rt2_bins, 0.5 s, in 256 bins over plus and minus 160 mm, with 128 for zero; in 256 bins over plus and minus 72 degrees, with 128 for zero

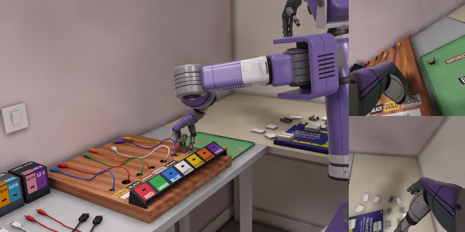R 561 -368 437, -44 18 -88, 83 -29 -47, 96, tips 15 -12 123, 21 106 124, 4 106 125, -13 107 122. L 492 279 55, -13 -2 -99, -80 -59 12, 4, tips 15 -32 124, 16 -59 125, 6 -44 74, -10 -40 66. Base. Camera -763 1141 645, 80 -52 -29, -55 -83 -5

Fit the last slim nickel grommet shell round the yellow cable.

0 128 128 128 128 128 128 0 128 128 128 128 128 128 128 128 128 128 128 128 127 127 139 128 128 128 234 128 128 128 128 128 128 128 128 128 128 128 128 128 128 128
